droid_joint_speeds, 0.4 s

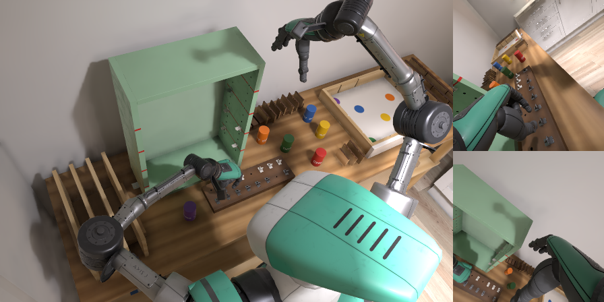R joints 157 37 -91 77 -77 103 -139, 467 -169 558, 0 0 -100, 100 0 0, 96, tips 15 -12 123, 21 106 124, 4 106 125, -13 107 122, -28 104 102. L joints 103 35 -101 107 105 -42 -23, 436 -48 82, -3 -6 -100, -6 100 -5, 9, tips 15 -30 125, 15 -64 125, 6 -43 74, -10 -40 66, -21 -39 60. Torso joints 193. Base. Camera -32 327 1126, 47 -34 -81, -46 -88 10

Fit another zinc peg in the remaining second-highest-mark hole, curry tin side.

[0.00, 0.00, 0.00, 0.00, 0.00, 0.00, 0.00, 0.00, 0.000, 0.000, 0.000, 0.000, 0.000, 0.000, 0.000, 0.000, 0.000, 0.000, 0.000, 0.000, 0.000, 0.000, 0.000, -0.05, -0.01, -0.03, 0.01, -0.09, 0.06, -0.03, 0.90, 0.000, 0.000, 0.000, 0.000, 0.000, 0.000, 0.000, 0.000, 0.000, 0.000, 0.000, 0.000, 0.000, 0.000, 0.000, 0.000, 0.000, 0.000, 0.000]
